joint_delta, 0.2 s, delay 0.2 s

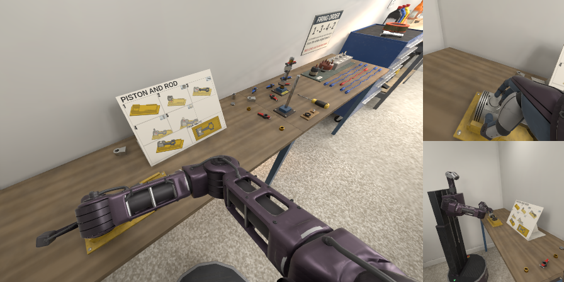R joints 64 -13 -91 100 28 -76 99, 320 306 98, -17 40 -90, 92 38 0, 24, tips 14 15 91, 12 67 96, 5 37 62, -9 34 56, -18 33 50. Torso joints 645. Base. Camera 131 -10 567, 68 -9 -72, -13 -99 0

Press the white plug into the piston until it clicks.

R506499506498509500496501t500498500i500500496m500500499r500500499l501500499 B500500500
